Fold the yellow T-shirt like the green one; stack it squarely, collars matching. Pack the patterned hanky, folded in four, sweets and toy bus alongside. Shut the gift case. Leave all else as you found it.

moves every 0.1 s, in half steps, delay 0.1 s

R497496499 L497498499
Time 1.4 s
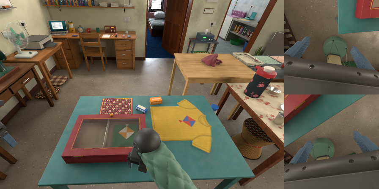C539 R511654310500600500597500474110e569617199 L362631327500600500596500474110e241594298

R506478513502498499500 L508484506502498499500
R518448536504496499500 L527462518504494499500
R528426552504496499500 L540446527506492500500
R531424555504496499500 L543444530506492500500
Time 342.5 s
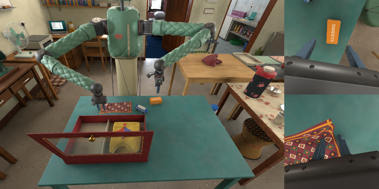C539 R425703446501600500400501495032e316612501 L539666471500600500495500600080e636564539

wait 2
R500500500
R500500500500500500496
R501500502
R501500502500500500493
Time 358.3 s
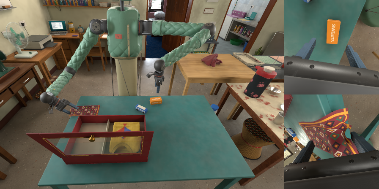C539 R373704440572570504430571509098e318680563 L539666471500600500495500600080e636565539

hold
R499496503500500500489
R495494504500500500479
R493494504
R492494502498500501471
R494494502
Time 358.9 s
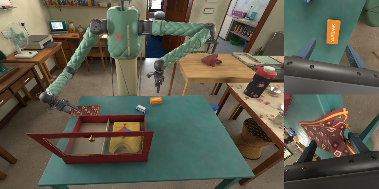C539 R372703440572570504430571509068e318679563 L539666471500600500495500600080e636565539

R495494504500500500489
R495496504500500500500
R493496504500500500488
R493494504
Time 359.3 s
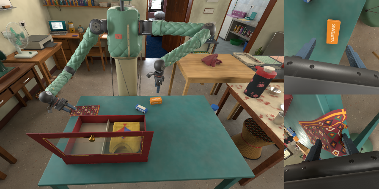C539 R370703440572570504430571508045e317679564 L539666471500600500495500600080e636565539

R493494504500500500489
R493494504
R493494504500500500490
R493496504500500500490
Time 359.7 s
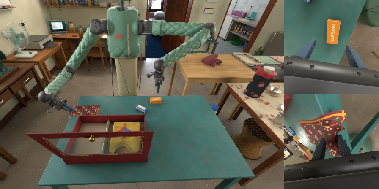C539 R369702441572570504430571509032e316678564 L539666471500600500495500600080e636565539

R495496504500500500492
R495498504
R494496502500500500490
R494496502500500500494
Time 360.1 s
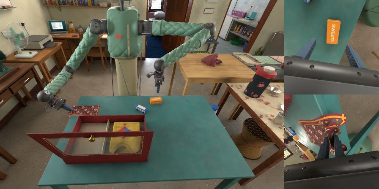C539 R367702441572570504430571509011e315678565 L539666471500600500495500600080e636565539

R494496502498500501495
R493498504
R495496504500500500500
R497496503
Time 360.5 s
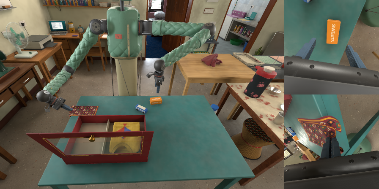C539 R366702441571570503430571508003e315678565 L539666471500600500495500600080e636565539

R498494501
R499494503
R499492503
hold
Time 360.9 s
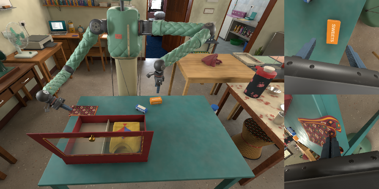C539 R366702441572570504430571508003e314677565 L539666471500600500495500600080e636565539

hold
hold
R486494502499500504500
R470492504499498509500e493490492
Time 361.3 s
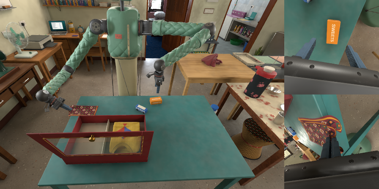C539 R365701442571570504430571508003e314677565 L539666471500600500495500600080e636565539

R461488504497498511500
R464490505497498511500
R463490504497500511500
R463490504499500511500
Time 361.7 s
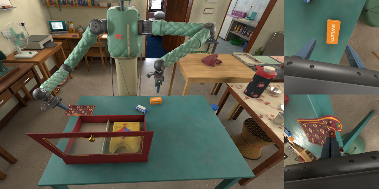C539 R356700442565576503424565506003e309673566 L539666471500600500495500600080e636565539

R466490505499498511500
R465492503499498511500
R465492503499498509500e492488490
R467494502499500509500
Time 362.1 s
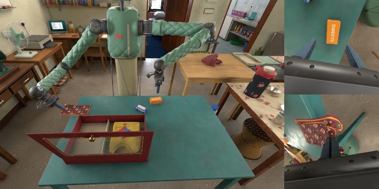C539 R349699442559580503420559505003e305669566 L539666471500600500495500600080e636565539

R465492503499500509500
R465492503499498509500
R465492503499498509500
R469492502497498511500
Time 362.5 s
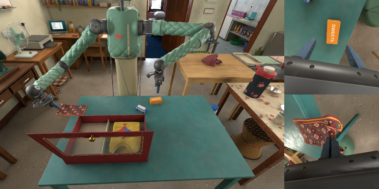C539 R343698442555583503417555504003e303666566 L539666471500600500495500600080e636565539

R488480502497498516500
R511470503498498520500
R523464501499498523500
R525462500497498524500e487472473
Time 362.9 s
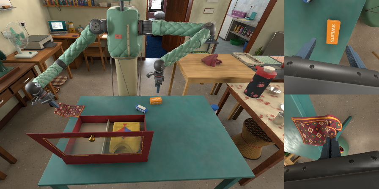C539 R342693442543590502410543502003e299661565 L539666471500600500495500600080e636565539

R526468502497498524500e479460473
R526476502497498524500e486468471
R528480503499498523500
R530480503499498523500
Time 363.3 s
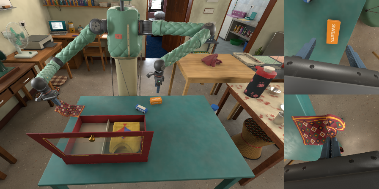C539 R346689442528596501404528500003e295655562 L539666471500600500495500600080e636565539

R528480501499498521500e499478465
R528480501497498524500e492466463
R528484503498498526500e499472458
R533492504498498526500e507480456
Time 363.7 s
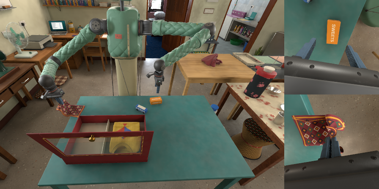C539 R352686442511599500401511499003e293649557 L539666471500600500495500600080e636565539

R535496503500498525500e507476451
R532498502500500527500e508472447
R534496501499498528500e513474443
R534498501499498528500e515476444
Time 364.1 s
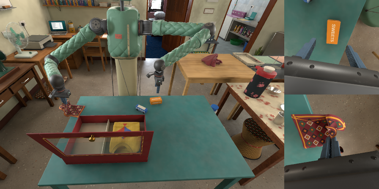C539 R360685442489599499401489497003e293642546 L539666471500600500495500600080e636565539

R530502503498498526500e518478446
R527510504500498525500e519482448
R527514504500498525500e522486446
R526514502499498523500e525486448
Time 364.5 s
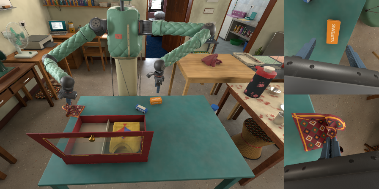C539 R365688443470595498405470496003e296637537 L539666471500600500495500600080e636565539

R528512501499498523500e529486446
R523512501499498523500e529486446
R515506501501500515500e522494463
hold
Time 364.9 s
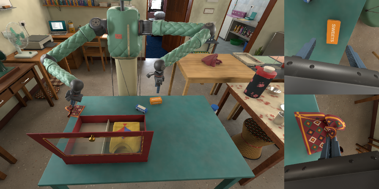C539 R370690443456590497410456495003e300633529 L539666471500600500495500600080e636565539

R499496504500500500500
hold
hold
R500498500
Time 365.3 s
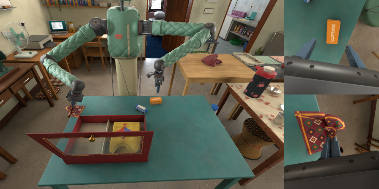C539 R370690443456590498410456495003e300633529 L539666471500600500495500600080e636565539

hold
hold
hold
R508508504499502511500e518498473
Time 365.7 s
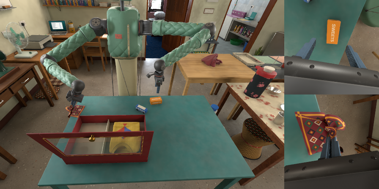C539 R370690443456590498410456495003e300633529 L539666471500600500495500600080e636565539

R514520504499506521500e531490452
R520526502500506527500e541490440
R515522501500506527500e543492444
R511520503501506521500e536494455
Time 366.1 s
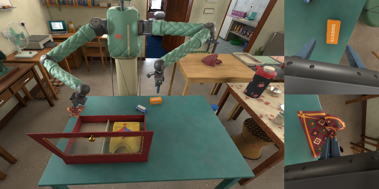C539 R373695443442581499419442499003e306631520 L539666471500600500495500600080e636565539

R508516504500506513500e529496465
R505512503499506509500e524496471
R505514503501504508500e525498473
R504514501501504508500e525500475
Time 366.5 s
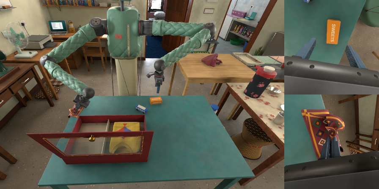C539 R375699443435576501424435502003e309630515 L539666471500600500495500600080e636565539

R505514503501504508500e524504477
hold
R501500502501502502495
hold
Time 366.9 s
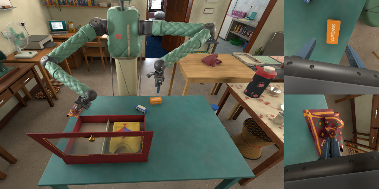C539 R375701443432573503427432503002e312629512 L539666471500600500495500600080e636565539

hold
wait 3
R504502501e510498491
R509502501e513492483
R513502502e515490480
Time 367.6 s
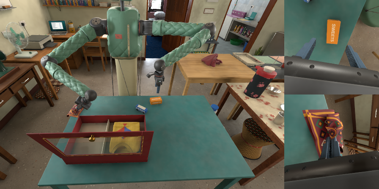C539 R376701443432573503427431503002e312629511 L539666471500600500495500600080e636565539

R513502502e515490480
R513502502e515490480
R511502503e515490480
R513502502e517490480
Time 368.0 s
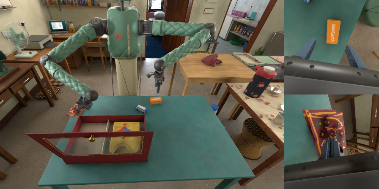C539 R378701443431573503427431503002e314626508 L539666471500600500495500600080e636565539

R513502502e515490482
R511502503e515490482
R511502503e515490482
Re513498487
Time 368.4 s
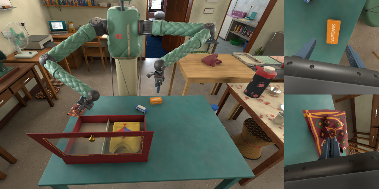C539 R381701443431573503427431503002e316622505 L539666471500600500495500600080e636564539

hold
hold
R501502502
R501502502499500498510
R499500503499500498506e506494492
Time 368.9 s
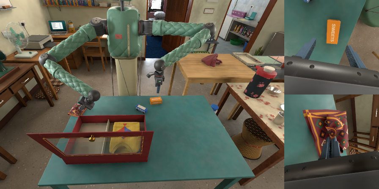C539 R382701443431573503427431503002e316621504 L539666471500600500495500600080e636565539

R497498503499498498511e503484491
R494500502e503482491
R494496502501500496500e503482491
R501498504499500492500e503484491
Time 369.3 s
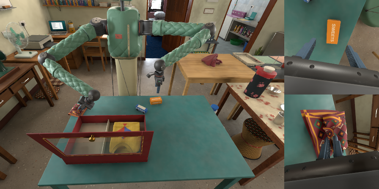C539 R381700443432573503427432503013e316617503 L539666471500600500495500600080e636564539

R507498502500500487500e500484494
R511496503499500485500
R513494502499500484500
R513496502499500484500
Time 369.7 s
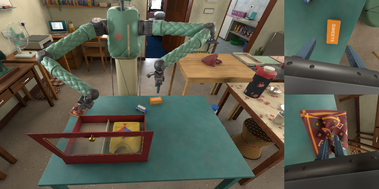C539 R383700443437577503423437503014e315614503 L539666471500600500495500600080e636564539

R513496500498500482500
R513498500498500482500
R513498500498500482500
R515498499498500482500
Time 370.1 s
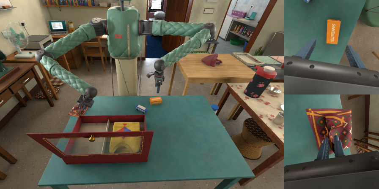C539 R386699443447585502415447504014e312614505 L539666471500600500495500600080e636564539

R513498500498500482500
R513498502499500484500
R513496502499500484500
R515496501499500485500
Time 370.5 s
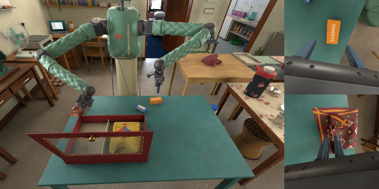C539 R389699442459591501409459504014e308615508 L539666471500600500495500600080e636564539

R513496500499500485500
R513496500499500485500
R511494501499500485500
R511486501499500484500
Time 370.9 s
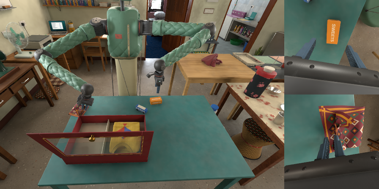C539 R392699442469595501405469504014e307615511 L539666471500600500495500600080e636564539

R508476499498500482500
R506468500498500480500e485508520
R504466501499500479509e484510522
R496464499499500477500
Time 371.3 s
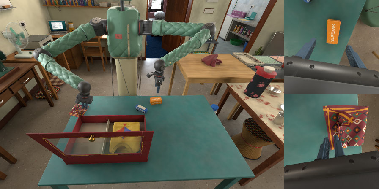C539 R394695442480598500402480504014e303614514 L539666471500600500495500600080e636564539

R489462497499498477517
R483460499499496477500
R483460499499494477509
R481458500498494475500
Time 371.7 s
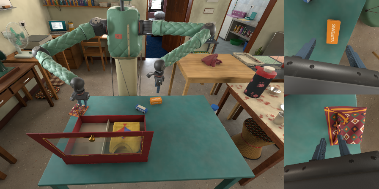C539 R392688441496600500400496503031e297613520 L539666471500600500495500600080e636564539

R483460499499496477500
R489474499499498485500
hold
hold
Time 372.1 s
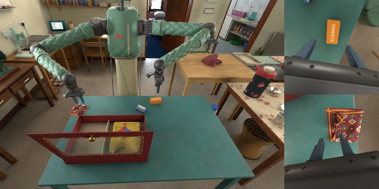C539 R389681441511599500401511500040e291610527 L539666471500600500495500600080e636564539

hold
R489502487500498506500
R478508471501496508497
R474512464499496511500
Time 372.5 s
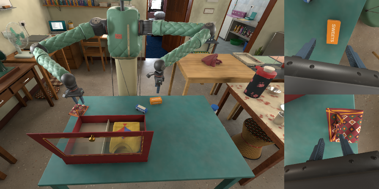C539 R387682439509600500400509499040e292610526 L539666471500600500495500600080e636564539

R474512464499496511500
R472512465500496513500
R472510467499496511500
R485506480500496506500
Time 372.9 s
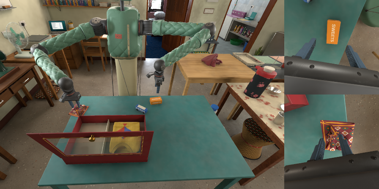C539 R382684432502600500400502496037e294610523 L539666471500600500495500600080e636564539

hold
hold
R499496503
R501498504498500501494
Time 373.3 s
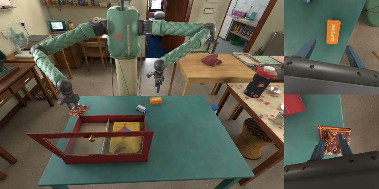C539 R380686429500600501400500494037e296610521 L539666471500600500495500600080e636564539

R513504513
R525512525500502500488
R530516532
R530516532500500500495
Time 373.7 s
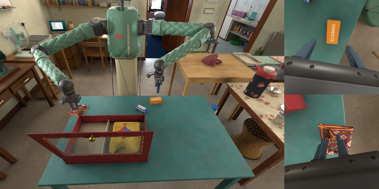C539 R384687432499600500400499495025e296612521 L539666471500600500495500600080e636564539

R532516534
R529516531497500499500
R519518519
R505520509
